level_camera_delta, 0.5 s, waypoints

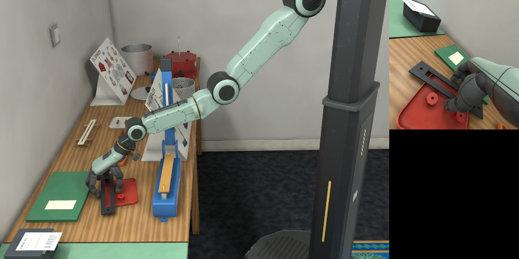R -357 917 1299, -3 100 -1, -98 -3 -21, 56, tips 20 18 149, 31 93 150, 8 94 150, -14 49 75. Base. Camera 941, -2 46 89, 100 4 0

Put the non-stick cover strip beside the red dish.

R506461501500500500499t500501500i500500500m500499500r500500504 B500500500
